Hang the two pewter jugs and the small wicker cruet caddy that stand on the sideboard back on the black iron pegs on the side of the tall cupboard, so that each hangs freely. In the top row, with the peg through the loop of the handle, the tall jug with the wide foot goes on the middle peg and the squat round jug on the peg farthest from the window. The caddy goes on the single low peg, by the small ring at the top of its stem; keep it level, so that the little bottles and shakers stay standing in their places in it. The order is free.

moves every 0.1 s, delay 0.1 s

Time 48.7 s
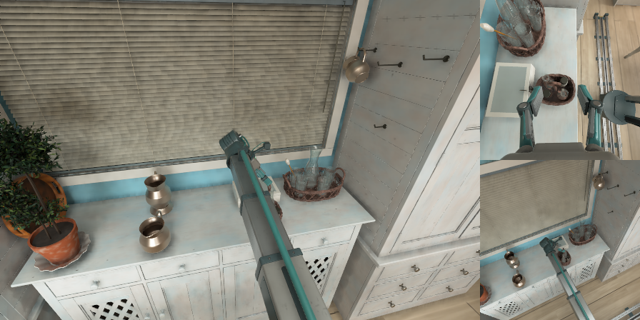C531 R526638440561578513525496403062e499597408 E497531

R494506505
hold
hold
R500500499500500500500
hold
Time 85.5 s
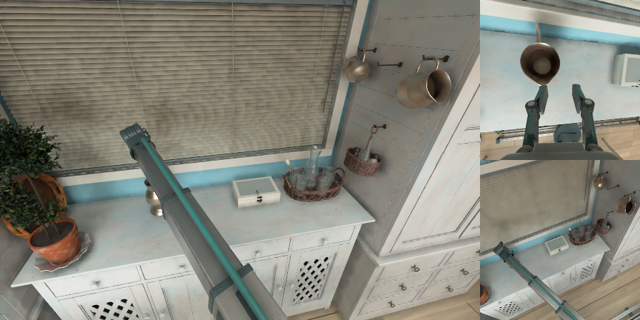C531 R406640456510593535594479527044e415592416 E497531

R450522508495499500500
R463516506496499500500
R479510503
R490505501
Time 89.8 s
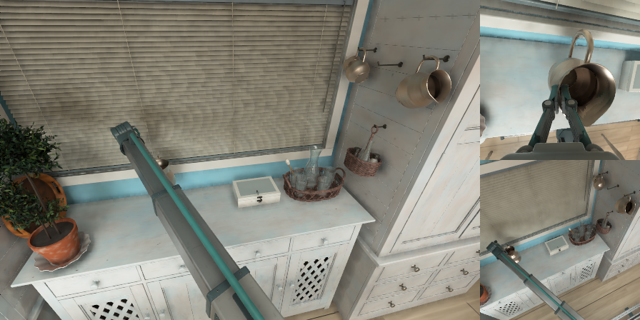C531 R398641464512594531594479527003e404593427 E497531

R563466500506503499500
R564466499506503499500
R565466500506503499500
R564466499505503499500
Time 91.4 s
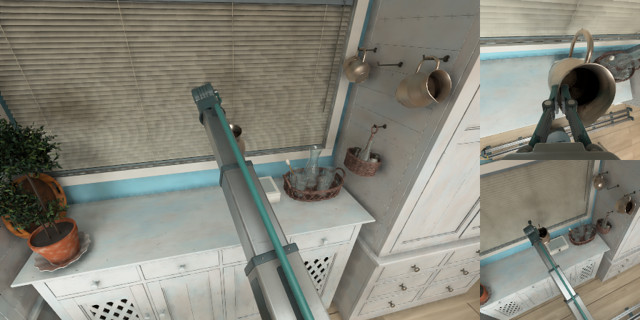C531 R483598464517585550597477508003e479560414 E497531

R564466500506503500500
R564466500506503499500
R564466500506503499500
R564466499506503500500
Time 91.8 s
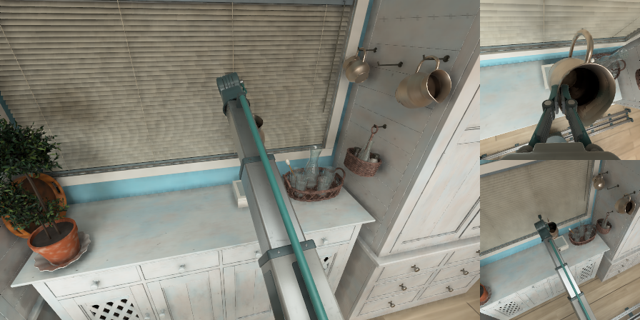C531 R507586464517582555597477503003e502551411 E497531

R564465500506503500500
R564466500506503500500
R564465500506504500500
R564466499506504500500
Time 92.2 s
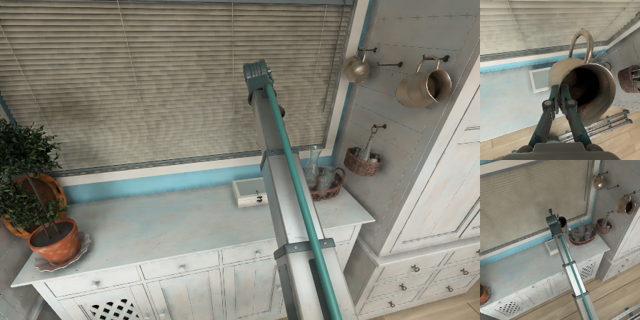C531 R528575464518579559598479498003e521543409 E497531

R564466499506504500500
R564466499506503500500
R564466500507503499500
R563465500507503500500
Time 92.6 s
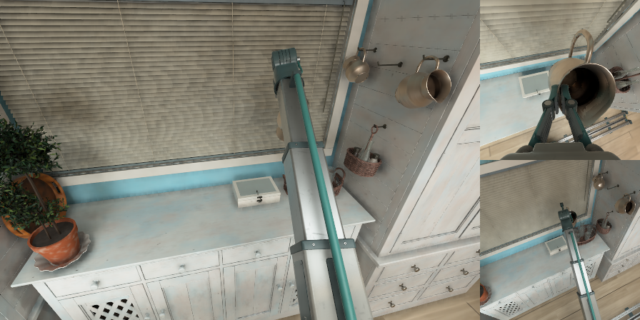C531 R547566464519576562598481494003e534537407 E497531

R564466500507503500500
R564466499506503500500
R565466500506503500500
R564467501506503500500
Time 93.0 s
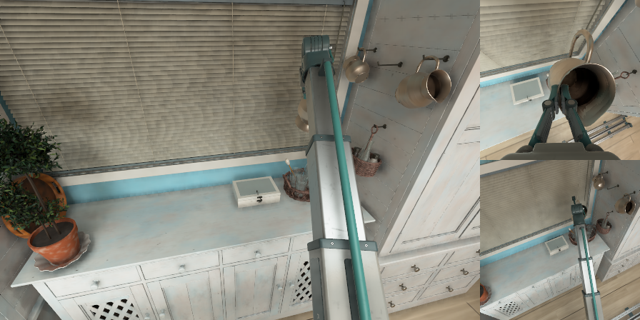C531 R568555464520572566598483490003e553529406 E497531

R565470503506503500500
R566472504505503500500
R567475506504502499500
R567477508
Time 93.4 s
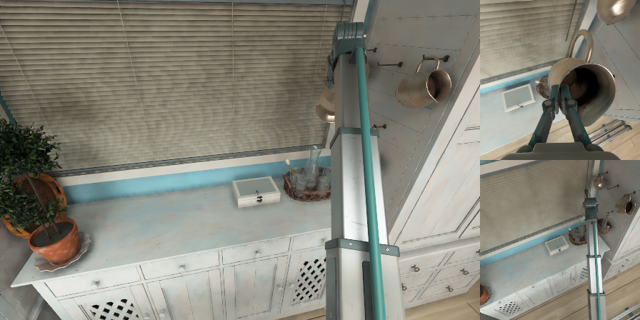C531 R593545465521569569598485486003e577520406 E497531

R563481509
R556485510
R544489508
R532492505502501499500
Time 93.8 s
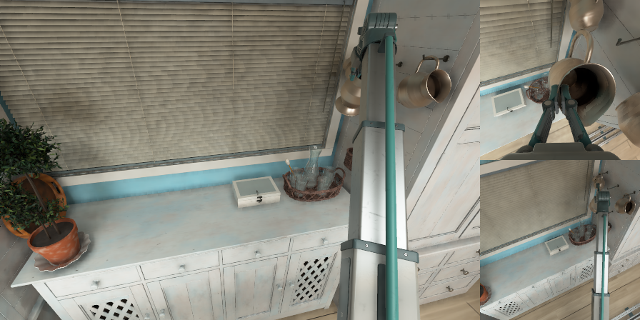C531 R613540469521569569598485486003e594515410 E497531

R519494502
hold
hold
hold
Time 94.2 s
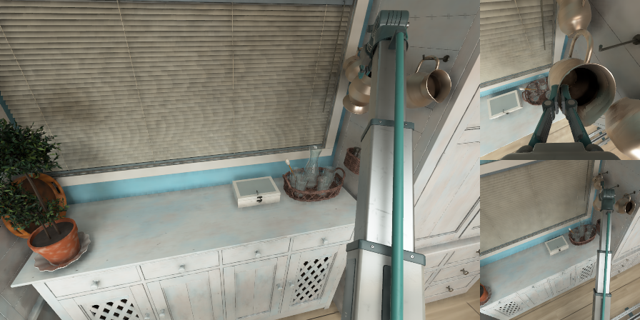C531 R618539469521569569598485485003e598514411 E497531

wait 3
R499497498502500499500
hold
hold
R500498499
hold
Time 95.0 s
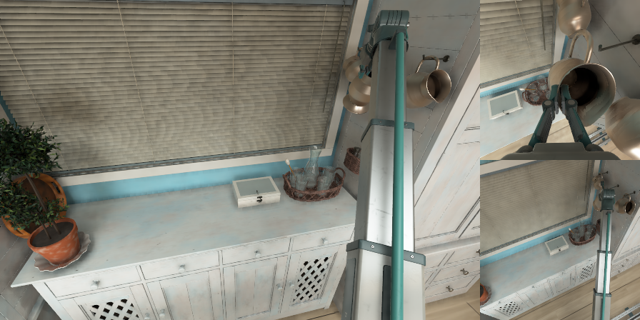C531 R617539469521568570598485485003e598514410 E497531

hold
R507498502
R515498504
R523499506501500500500
R527500506
R525501505
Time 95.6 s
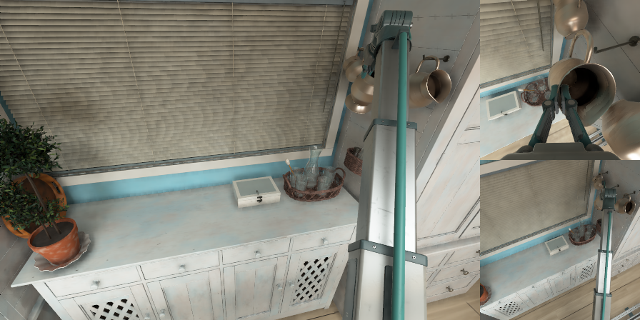C531 R623539471521569570598485485003e604514412 E497531

R522503504
R515507502
R508510501
R501512500
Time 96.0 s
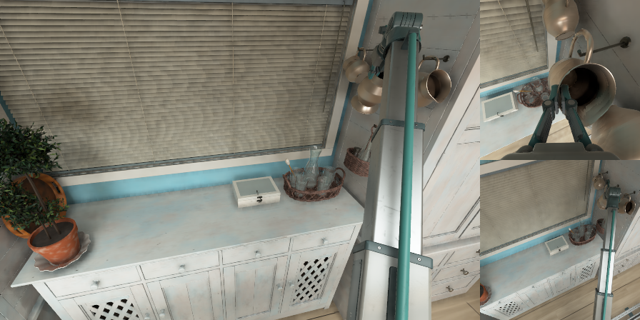C531 R629540472521569570598486485003e609515413 E497531

R498511499
R498508498
hold
R500500499
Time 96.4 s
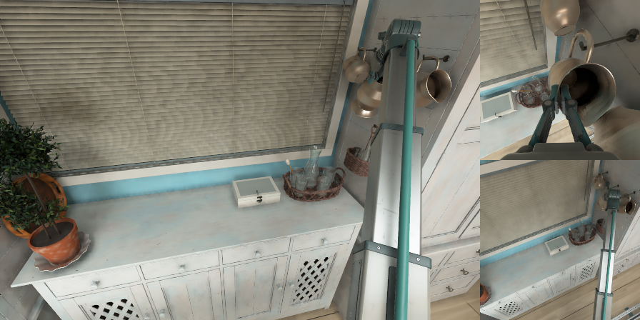C531 R630545472521569570598486485003e609519413 E497531

hold
hold
R500500500500500500524
hold
hold
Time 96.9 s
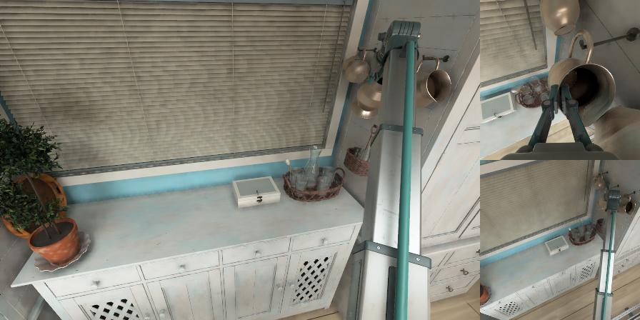C531 R630545472521568570598486485015e609519414 E497531

hold
hold
hold
R499497497
R498492492
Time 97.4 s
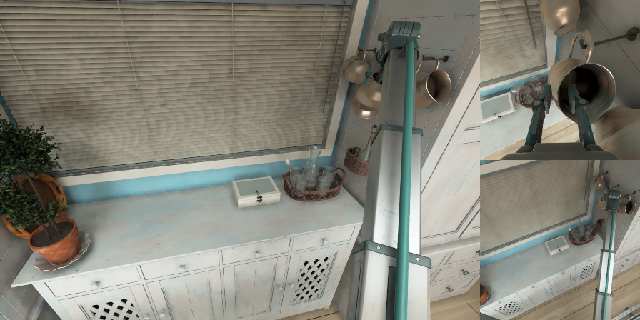C531 R630545472521568570598485485030e609519413 E497531

R494484483
R490476475
R480475472500500500540
R467481474500500500540
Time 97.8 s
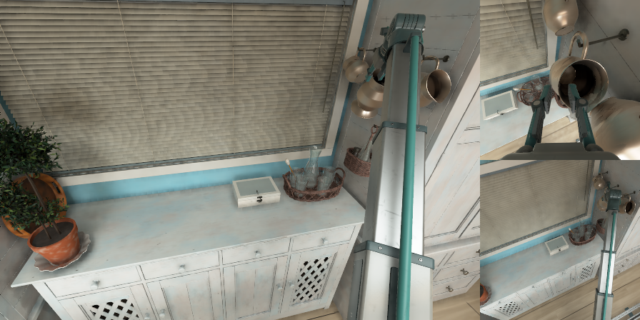C531 R627538466521568570598485485030e606514407 E497531

R453489479500500500540
R444494483500500500540
R443497485500500500540
R445498486500500500540
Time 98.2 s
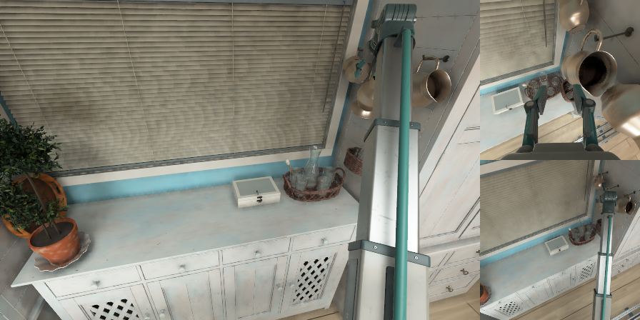C531 R610535459521568570598485485060e591512401 E497531

R453499489500499500536
R463500492
R476500495
R487500497
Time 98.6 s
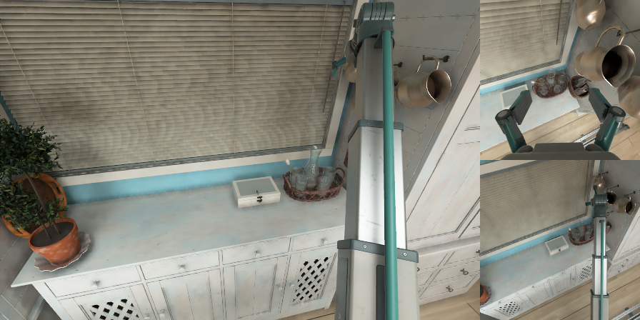C531 R596535456521568570598485485096e579512397 E497531

hold
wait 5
R500500501
hold
hold
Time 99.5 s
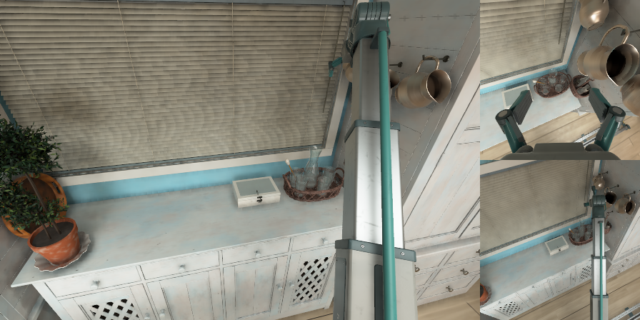C531 R595535456521568570598485486096e578512397 E497531

hold
hold
hold
hold
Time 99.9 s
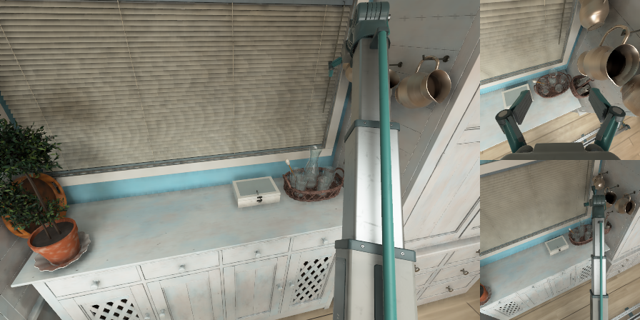C531 R595535456521568570598485486096e578512397 E497531

hold
hold
hold
hold
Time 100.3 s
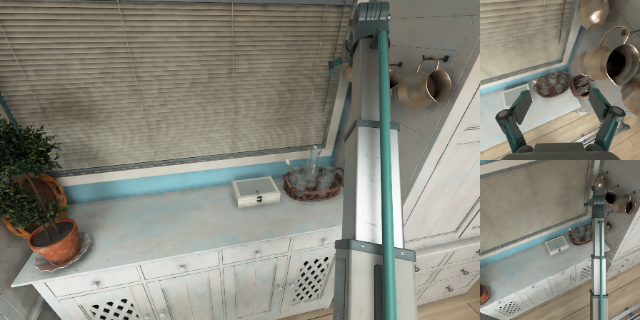C531 R595535456521568570598485486096e578512397 E497531

done
